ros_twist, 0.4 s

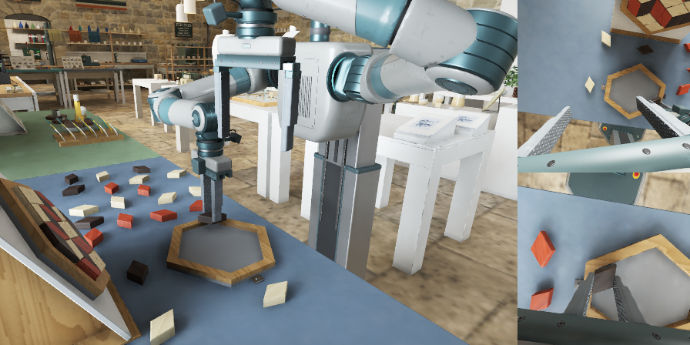R 484 126 48, 0 -1 -100, -12 99 -1, 38. L 507 381 315, 0 -1 -100, 40 -92 1, 128. Base. Camera 807 902 458, -49 -81 -33, -86 51 2

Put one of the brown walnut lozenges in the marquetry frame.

right_twist: {linear: {x: 0.001, y: 0.001, z: -0.024}, angular: {x: 0.01, y: -0.01, z: 0.00}}
right_gripper: {position: 0.053}
left_twist: {linear: {x: 0.000, y: 0.000, z: 0.000}, angular: {x: 0.00, y: 0.00, z: 0.00}}
left_gripper: {position: 0.128}
cmd_vel: {linear: {x: 0.000, y: 0.000}, angular: {z: 0.000}}
